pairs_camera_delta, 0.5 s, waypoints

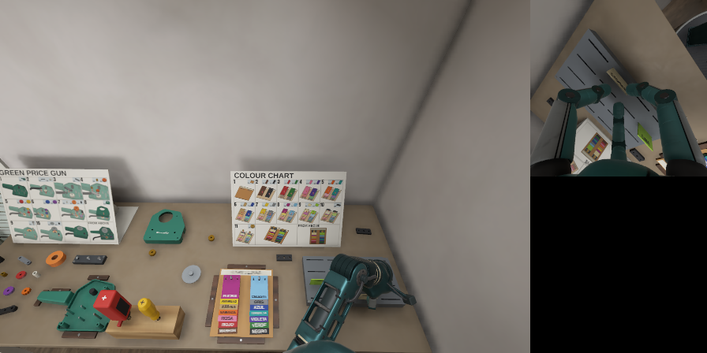R 313 341 715, 25 65 72, -93 38 -2, 27, tips 0 -22 152, 19 11 152, -19 11 152. Base. Head -55 43. Camera 841, 0 -73 -68

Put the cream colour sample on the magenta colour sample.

position x=+13 y=+3 z=+9 rotation rx=-9.2 ry=+0.2 rz=-15.8 grip=+1 thumb thumb_x=+0 thumb_y=+0 thumb_z=+0 index index_x=+0 index_y=+1 index_z=+0 middle middle_x=+0 middle_y=+0 middle_z=+0 | base forward=+0 left=+0 turn_left=+0.0 | head pan=+0.1 tilt=+0.0
